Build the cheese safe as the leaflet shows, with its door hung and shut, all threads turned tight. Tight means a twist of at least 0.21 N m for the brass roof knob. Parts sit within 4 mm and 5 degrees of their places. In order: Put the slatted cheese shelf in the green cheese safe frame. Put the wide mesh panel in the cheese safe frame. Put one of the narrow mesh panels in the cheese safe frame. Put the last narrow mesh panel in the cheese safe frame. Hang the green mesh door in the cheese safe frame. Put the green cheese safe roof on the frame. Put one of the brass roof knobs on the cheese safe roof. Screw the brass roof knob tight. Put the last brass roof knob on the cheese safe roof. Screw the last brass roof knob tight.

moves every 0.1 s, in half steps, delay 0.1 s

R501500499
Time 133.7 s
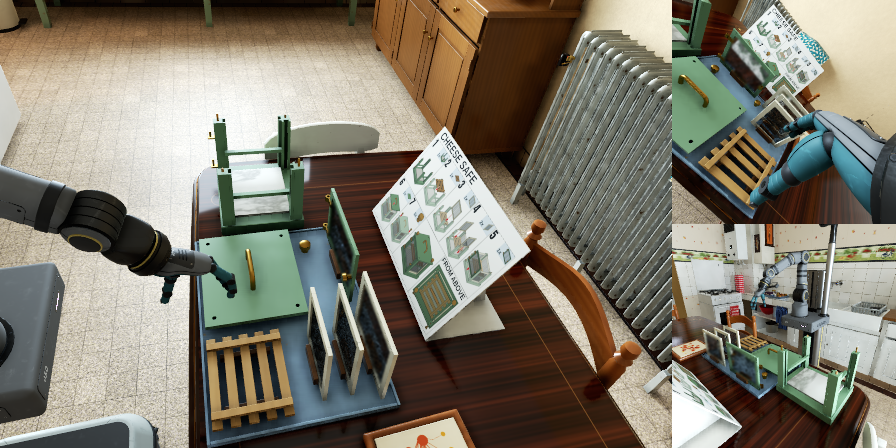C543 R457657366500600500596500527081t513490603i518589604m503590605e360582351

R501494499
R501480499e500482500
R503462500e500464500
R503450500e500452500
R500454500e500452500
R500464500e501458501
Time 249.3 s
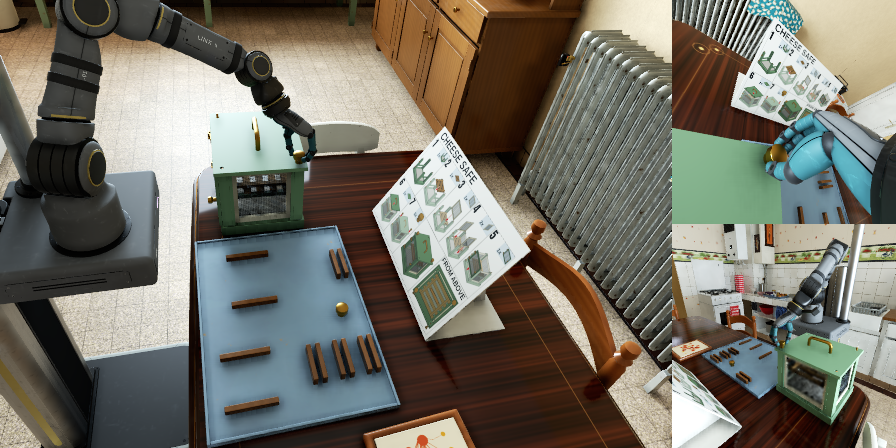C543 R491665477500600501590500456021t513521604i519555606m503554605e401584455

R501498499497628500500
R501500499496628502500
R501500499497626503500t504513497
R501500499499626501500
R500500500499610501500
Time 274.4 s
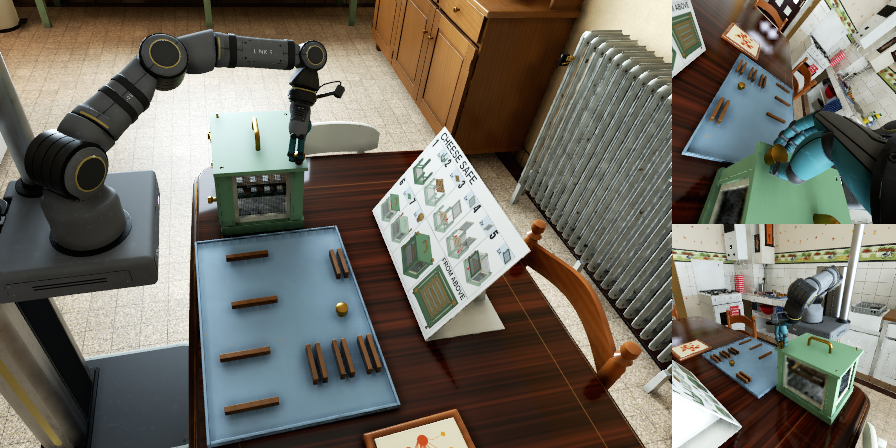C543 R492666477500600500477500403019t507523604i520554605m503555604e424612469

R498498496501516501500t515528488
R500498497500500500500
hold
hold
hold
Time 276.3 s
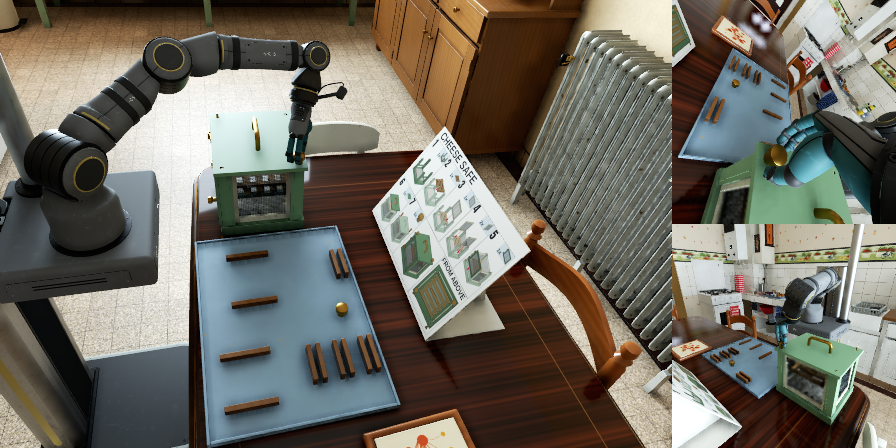C543 R491666477500600500472500404033t512516604i518562605m503562605e426613468

hold
Rm500500501
Re505490491
Re511480483
Re515474475
Re516476474
Re518480473
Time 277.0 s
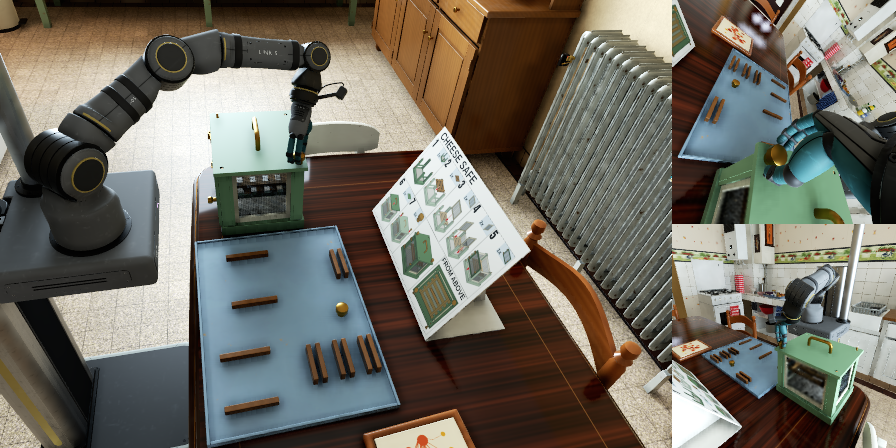C543 R491666477500600500472500404033t512516604i518562605m504562605e428610466

Re518482473
Re519486474
hold
hold
hold
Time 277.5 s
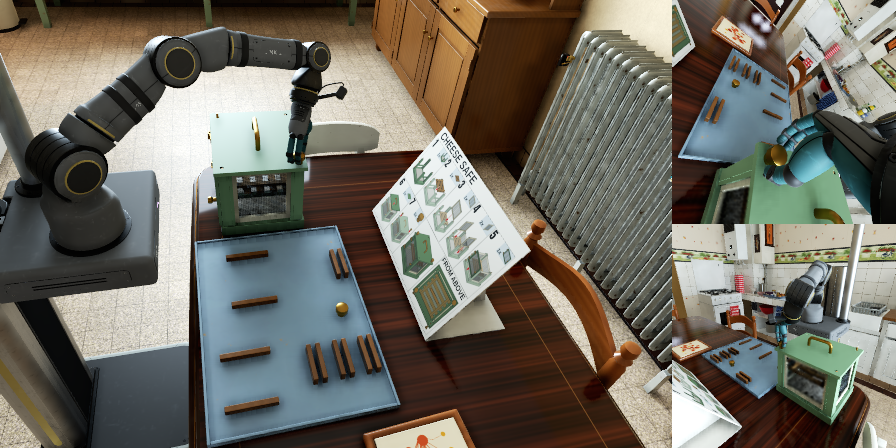C543 R491666477500600500472500404033t512516604i518562605m504562605e432606460

R500496497t500499501i499501501m500501500
R500480497t500496501i499504501m500504500
R498462496500498500500i500504500
R494442483500488500500
R488432466500476500500
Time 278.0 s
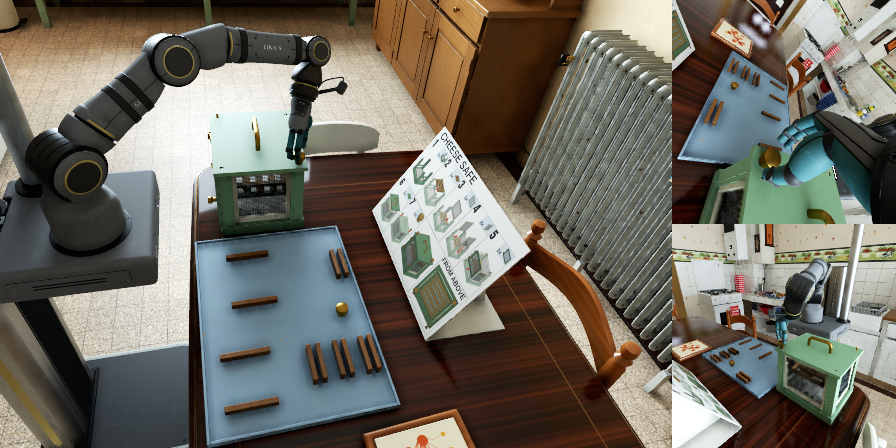C543 R491662477500600500473500404039t512514605i518565606m504565606e431605460

R480442440500458500500
R474464423500442500500
R472484413500432500500
R478496413500428500500
R485502414499428501500
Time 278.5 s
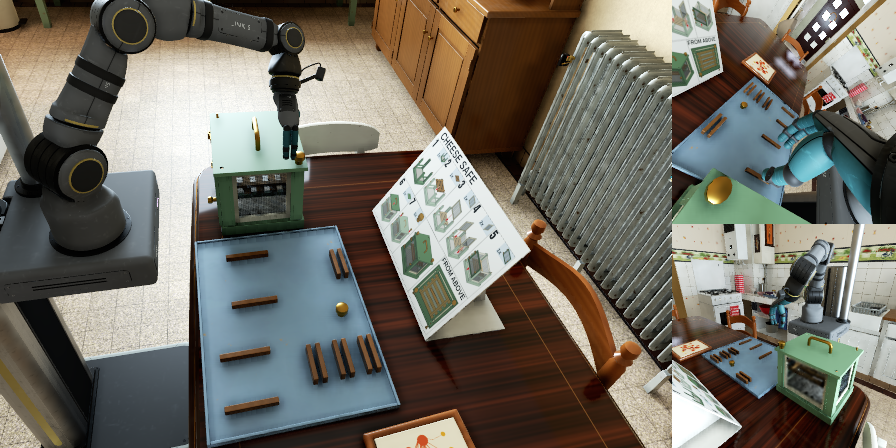C543 R486652462501600501513500401041t512513605i518566605m504566606e417585449

R490504417499428501500
R498506421499430501500
R502508425500430500500
R509512426500430500500
R513514427500430500500
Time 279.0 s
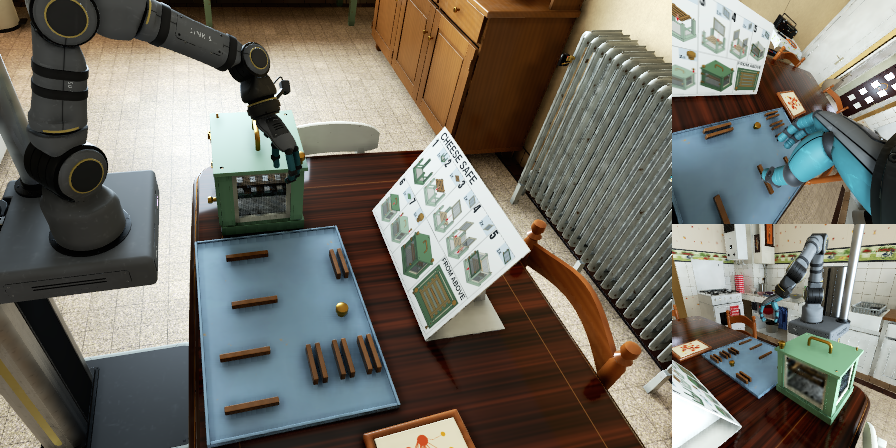C543 R485653443500600500566500425041t512513605i518566605m504566606e404574429

R520516429500430500500
R526518434500430500500
R529522443500434500500
R532524448500440500500
R531522455501448499500
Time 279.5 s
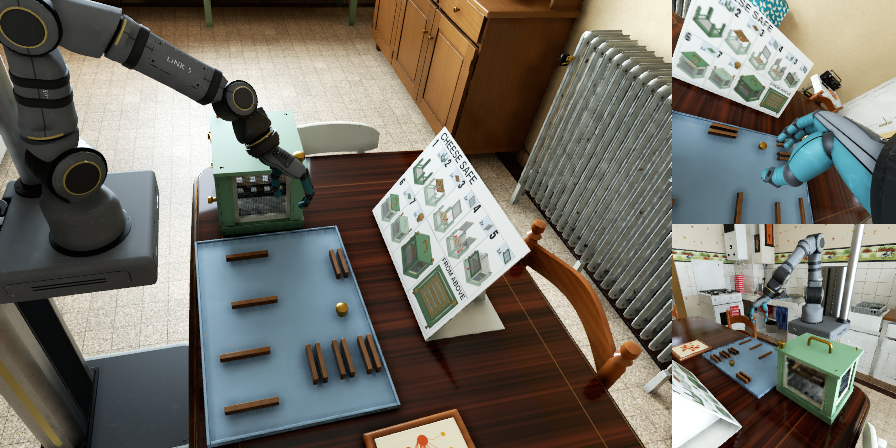C543 R490658428499600500596501471041t512513605i518566605m504566606e398572417

R530518462501456499500
R529518467499462499500
R529518469499464499500
R533522471499462499500
R539530468500456500500e560516488
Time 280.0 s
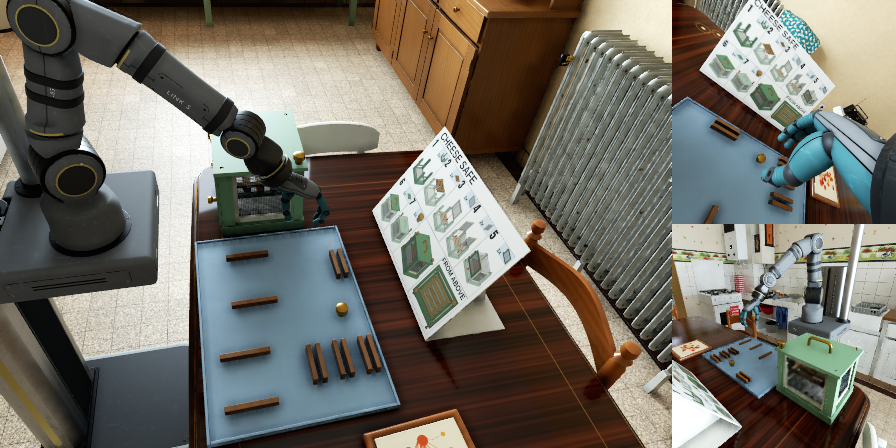C543 R497663420499600500600501504041t512513605i518566605m504566606e405573420

R544538468501450499500e574522474
R550546465501448499500e585532465
R557554466503446497500
R557564469501448499500
R553570470501452499500
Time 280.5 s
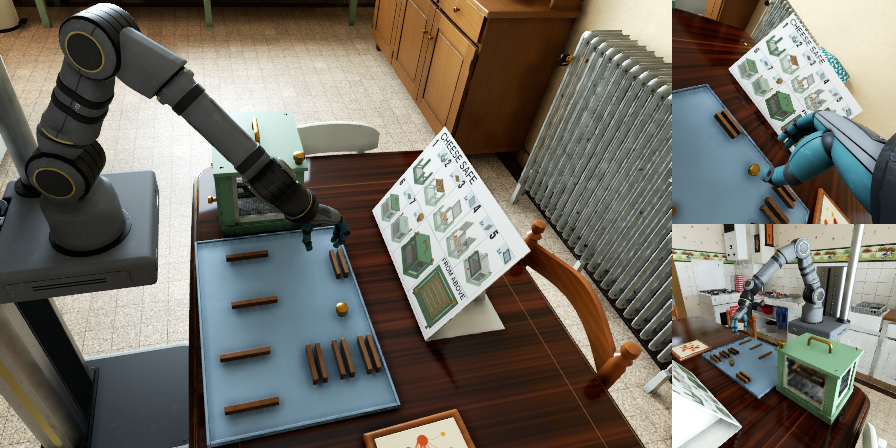C543 R508673412499600500591501542041t512513605i518566605m504566606e422579416

R545572476501460499500
R538572480501468499500
R529570486500476500500
R524570489499480499500
R518568492499486499500
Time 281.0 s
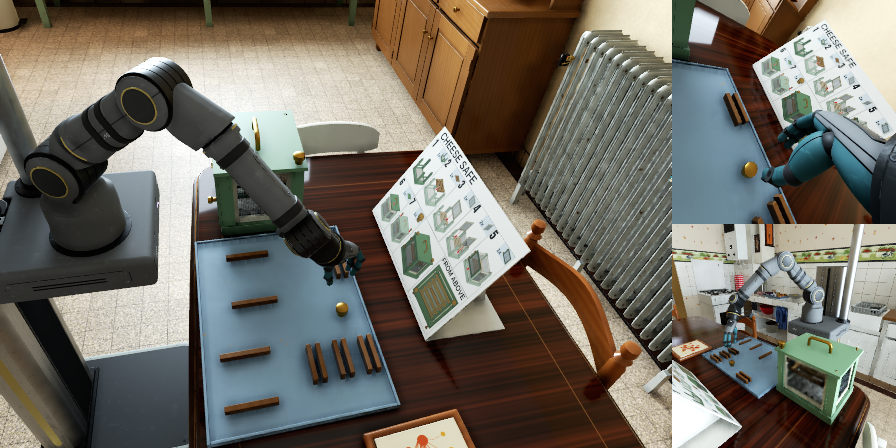C543 R517690407499600500575501566041t512513605i518566605m504566606e440593408

R514564494499490499500
R510558495500492500500
R507548498
R504540498
R501534499
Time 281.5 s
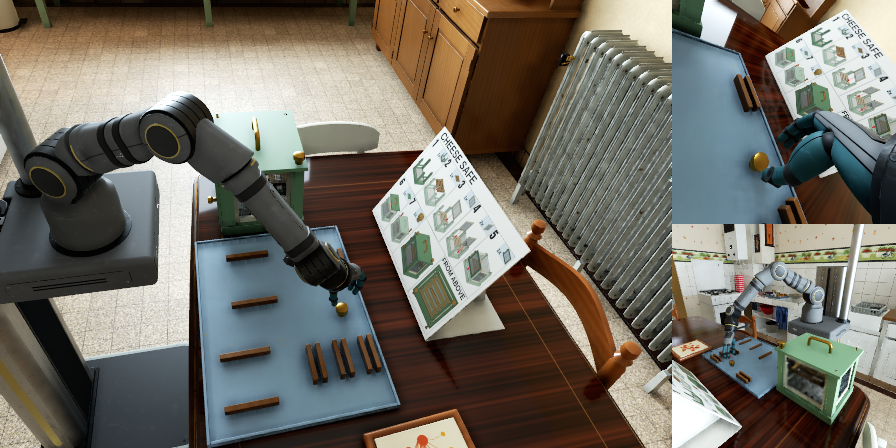C543 R520704406499600500570501571041t512513605i518566605m504566606e448605404

R501526499
hold
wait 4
R499500501
hold
hold
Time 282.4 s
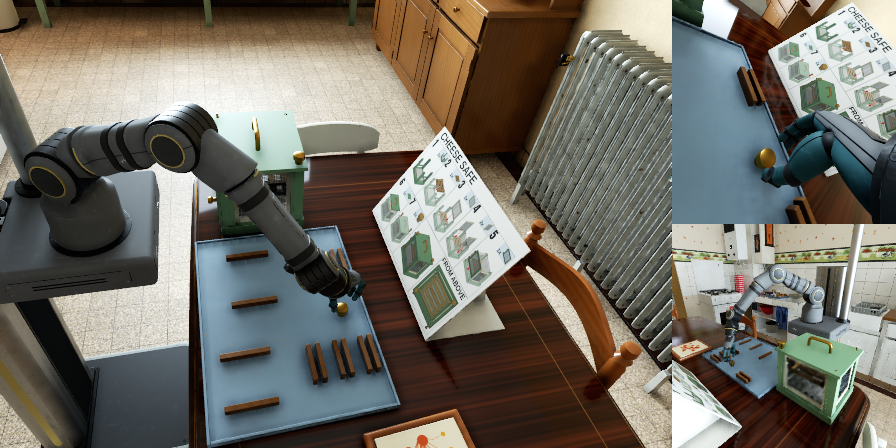C543 R520708406500600500570500571041t512513605i518566605m504566606e449608403

hold
R500512500501498499500
R500522500
R500528500
R501524501
R501518501
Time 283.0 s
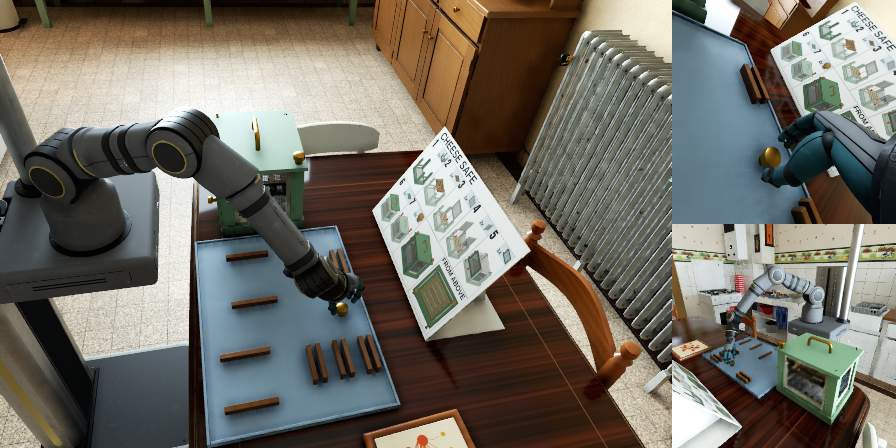C543 R520711406500600500570500572041t512513605i518566605m504566606e450610402

R500512500
hold
hold
hold
Rt500505500i500497500m500497500
Rt500510500i500492500m500491500
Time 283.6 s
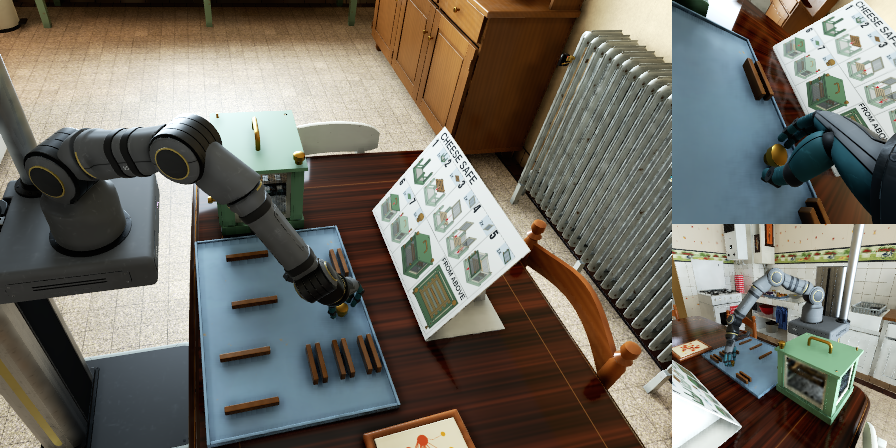C543 R520714406500600500570500572041t512513605i518566605m504566606e451612401

Rt500513500i500488500m500488500
Rt500506500i500489500m500494500
Rt500500499i500494500m500495500
Rt501505498i499498499m500498499
Rt501511497i499497498m500498498
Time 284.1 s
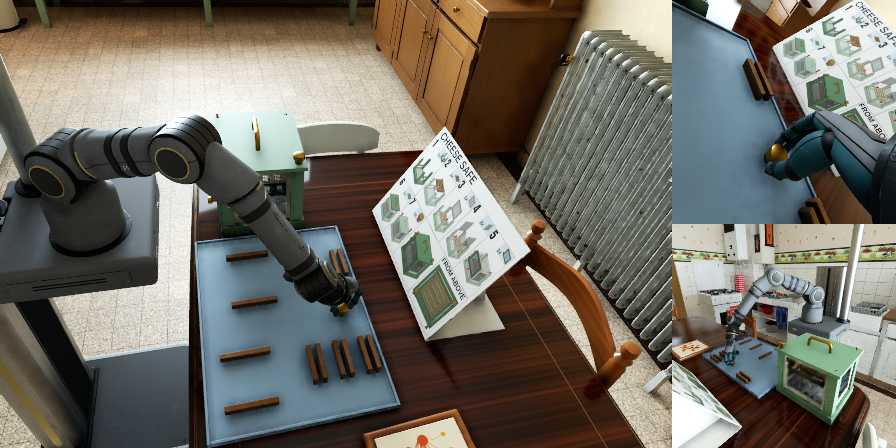C543 R520714406500600500570500572023t512520605i518556606m504556606e451612401

Rt502516496i499494498m500497498
hold
Rt501513497i500492498
R500498500t501512497m500495499
hold
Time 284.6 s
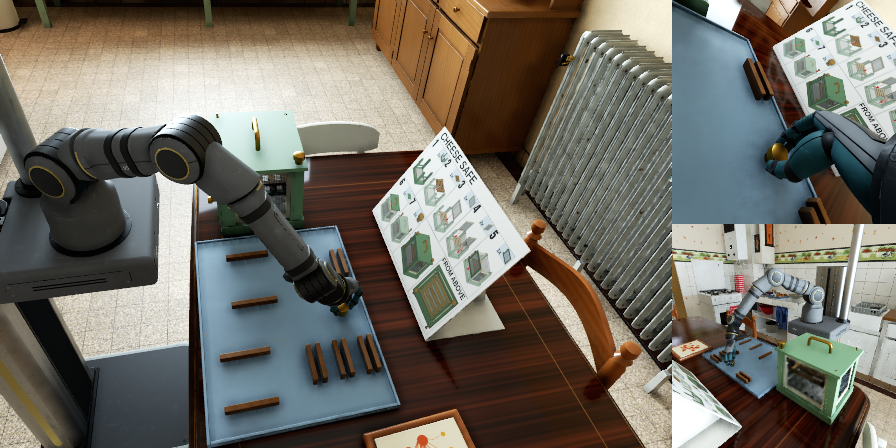C543 R520714406500600500570500572021t513523604i518557605m503556605e451612401

R500496500
hold
R500494500
R500478500
R499456501500498500500
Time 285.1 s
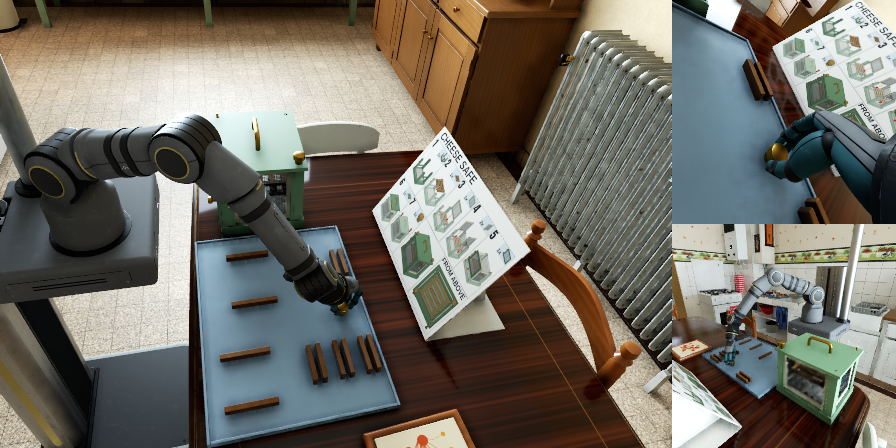C543 R520714406500600500570500572021t513523604i518557605m503556606e451612401

R496424507500494500500e481452523
R489400514500490500500
R481382526500482500500
R471376539499472501500
R459380555499460501500
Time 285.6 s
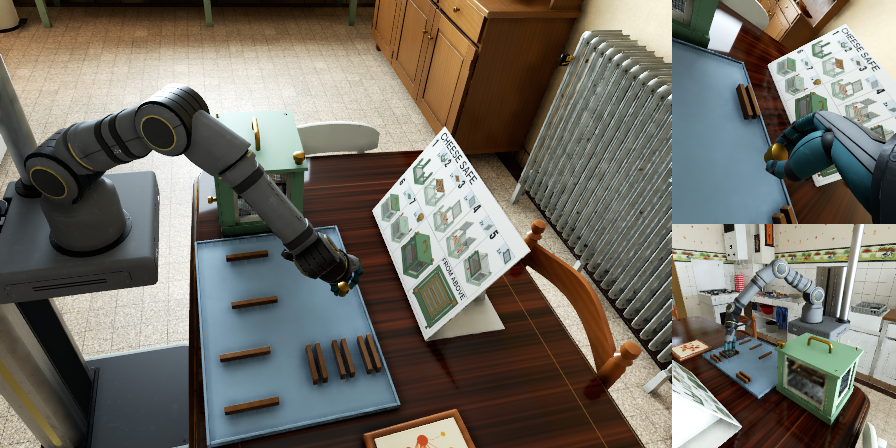C543 R519696409501600500565499576021t513523604i518557605m503556606e445600406

R448390569500452503500
R440404581501444501500
R433416591501436501500t500512497
R429426598500430500500
R425436600499428501500
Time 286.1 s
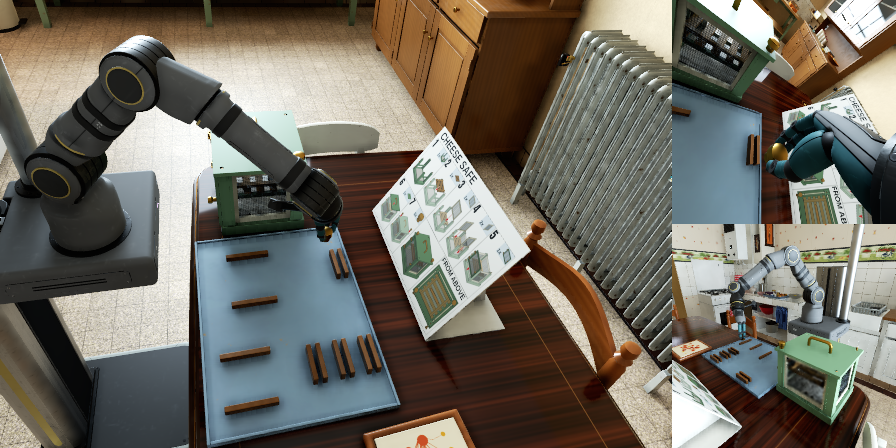C543 R507671425501600500531499595021t513523604i518557605m503556606e434587412

R423446606500424503500
R421454607500422503500
R421460610500422503500
R420466611500422503500
R419472613501420501500
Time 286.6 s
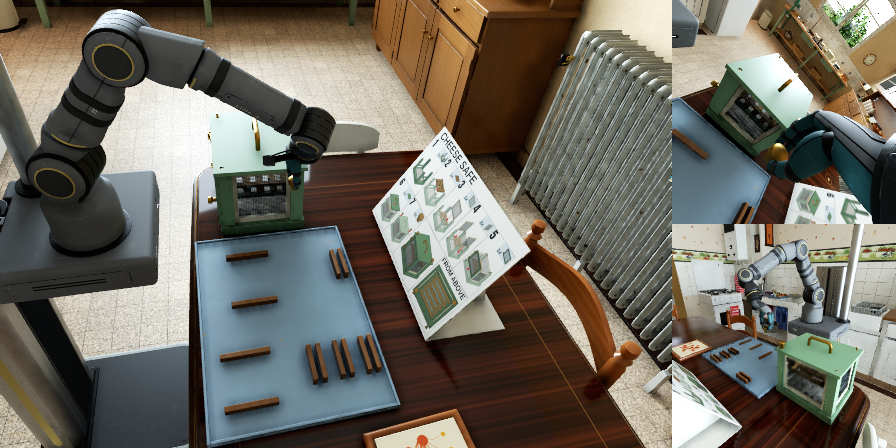C543 R488659449500600500472500596021t512523604i518557605m503556606e427582419

R417478611501420501500
R417482611500420500500
R417484611500420500500
R419488613500420500500
R419490613501422501500e512524566
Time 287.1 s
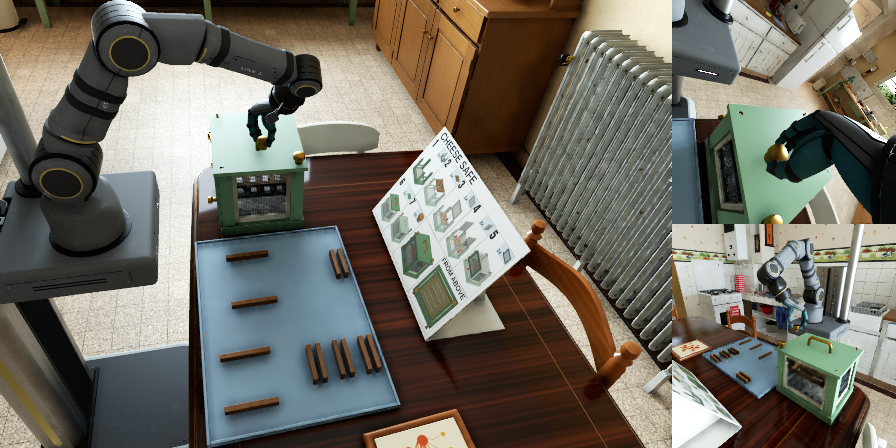C543 R469654476501600500420501560021t512523604i518557605m503556606e426582428

R420492611501422501500
R418494610500422500500
R421498607500424500500
R422504603500426500500
R431514594500434500500
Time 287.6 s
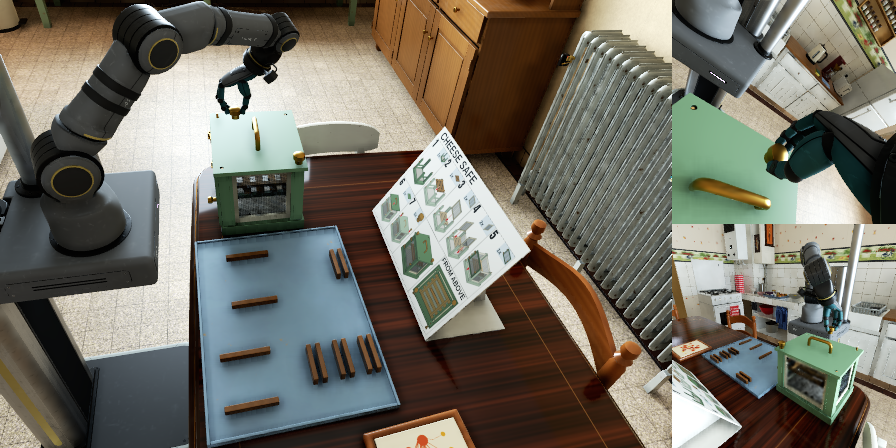C543 R452652499500600500400500506021t512523604i518557605m503556606e429590445

R440522581500442500500
R456532558501458501500
R471536536501474501500
R488530516500488500500
R495520506501494499500
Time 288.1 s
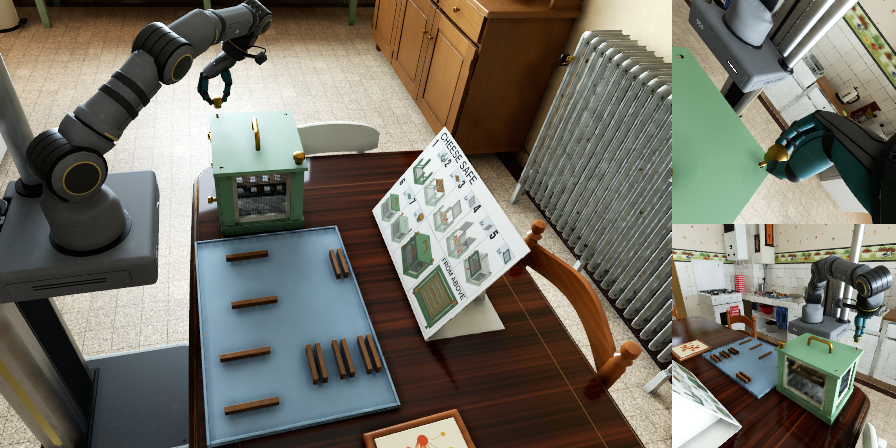C543 R437658519500600499409500459021t512523604i518557605m503556606e428604462

hold
hold
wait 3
R503498497
hold
hold
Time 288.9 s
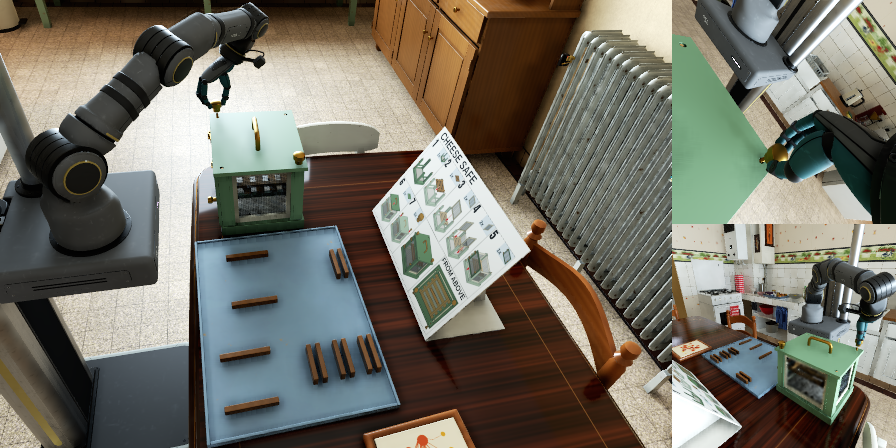C543 R436661520500600500410500456021t512523604i518557605m503556606e427605463

hold
R500498497i499491497m501494497
R501502496t501514496i499490497
R501506496
R501508496m500495498
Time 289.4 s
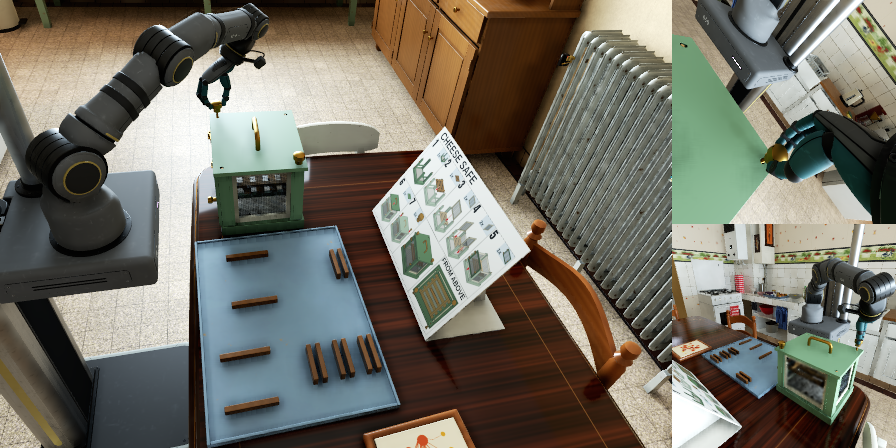C543 R436662520500600500410500456021t512523604i518556605m504556605e427605463

R500510497500500503500
R501510499
R501510499
R501508499
R500508497
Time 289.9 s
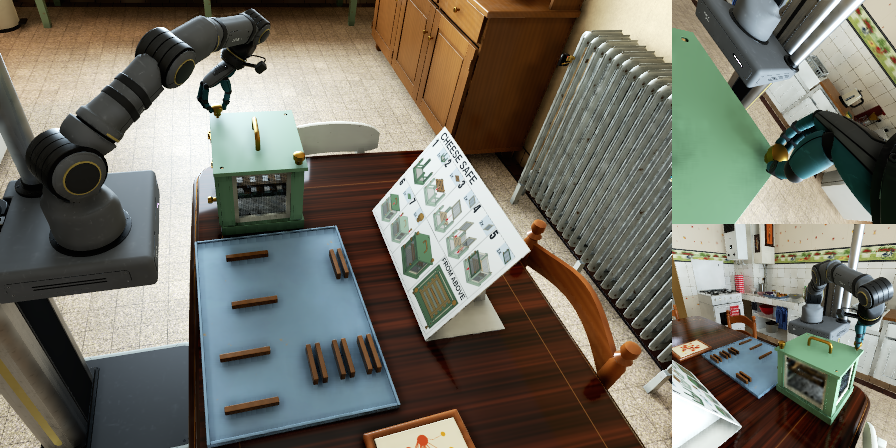C543 R436664520499600500410499456021t512523604i518556605m503556605e428606463

hold
hold
hold
R501500499500508500500
R501500499500520500500
R501500499500540500500t502513497i500492498
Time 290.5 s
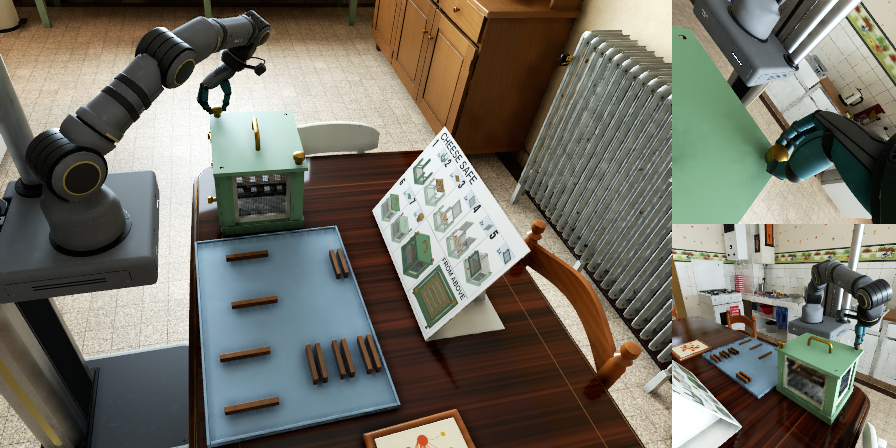C543 R436665520499600500409499459021t511523604i518556605m503556605e428606463

R500500497500562500500
R500500497501588499500
R500500497500610500500
R500500497500622500500e470418430
R501500499501620501500
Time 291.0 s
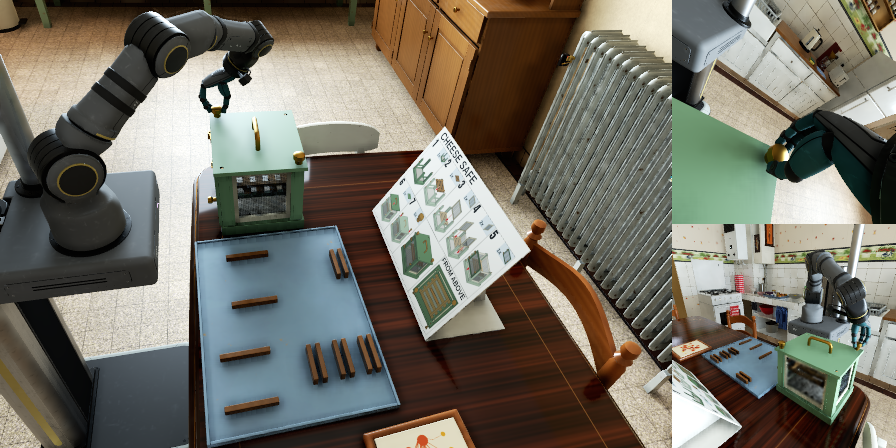C543 R436665520500600500402500521021t511522605i518556605m503556605e429596453

R501500499501596501500
R501500499500568500500
R501500499500548500500
R501500499500542500500t503512497m500496499
R501500499500540500500
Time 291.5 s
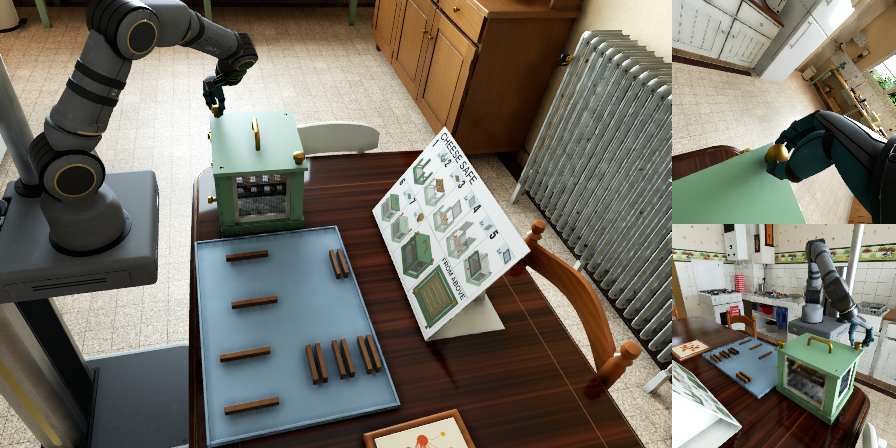C543 R436665520500600500435500576021t511522605i518556605m503556605e421583442

R501500499500546500500
R500500500501572499500
R500500500501596499500
R500500500501598499500
R501502499500586500500
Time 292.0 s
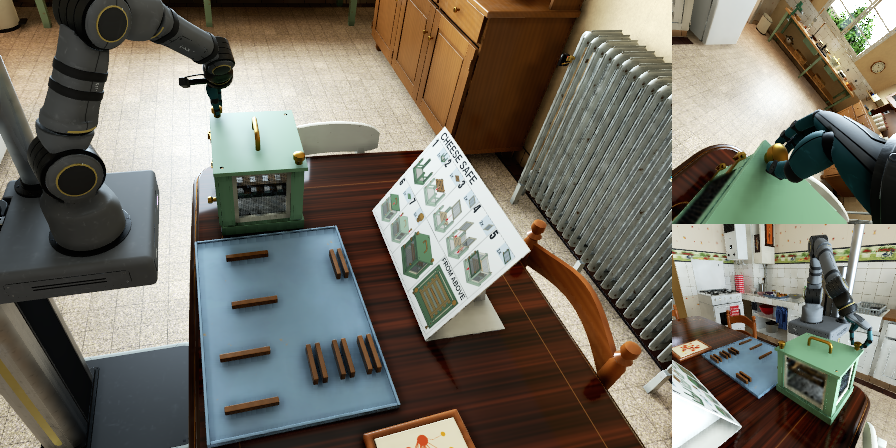C543 R436665520500600500485500599021t512522605i518556605m503555605e412577437

R501502499500576500500
R501502499500570500500
R500502500500566500500
R500502500500562500500
R500502500500560500500
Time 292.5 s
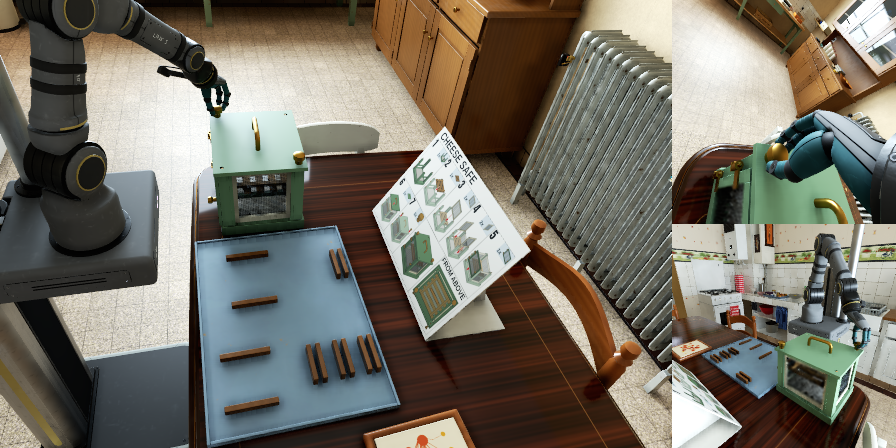C543 R436665520500600500539500592021t512523605i518556605m503556605e400574436

R501502499499570499500
R503502500499588499500e426520546
R504500501497606497500
R504500501498618496500
R506500500498624496500
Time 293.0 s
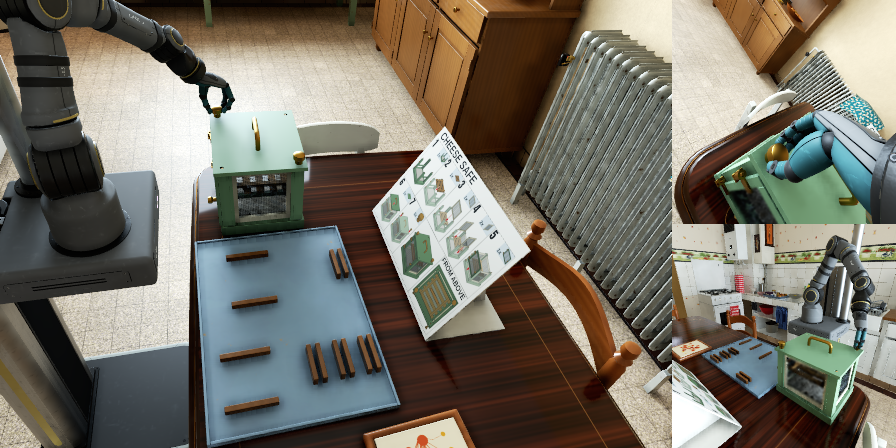C543 R436665520499600500590501543021t512523604i518556605m503556605e386577444

R504500498497626497500
R504500498497626497500
R503500500497626500500
R503500500497626500500
R503500497499626501500
